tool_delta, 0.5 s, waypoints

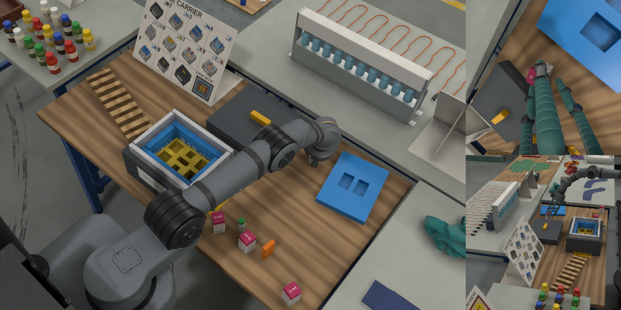R 297 1286 945, 10 90 43, 74 22 -64, 56. Base. Camera 1345, 1 81 59, 100 -2 0

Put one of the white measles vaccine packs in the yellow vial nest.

R500500504500500499484 B500500500
